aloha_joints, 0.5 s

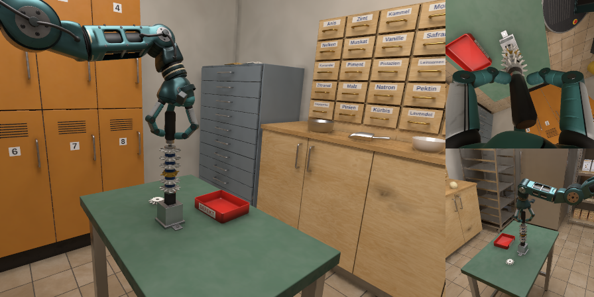R joints -4 48 51 -23 -82 -127, 635 15 250, -13 14 -98, -64 75 19, 29, tips 0 -25 135, 19 11 135, -19 11 134. Torso joints 812. Base. Camera 323 -637 391, 59 77 -23, 80 -60 4
[-0.064, 0.837, 0.890, -0.405, -1.426, -2.217, 0.20, 0.000, -0.025, 0.135, 0.019, 0.011, 0.135, -0.019, 0.011, 0.134, 0.812, 0.000, 0.000, 0.000]

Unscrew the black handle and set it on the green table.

[-0.151, 0.956, 0.613, -0.694, -1.643, -1.481, 0.19, 0.000, -0.022, 0.136, 0.018, 0.011, 0.136, -0.019, 0.011, 0.137, 0.812, 0.000, 0.000, -0.001]
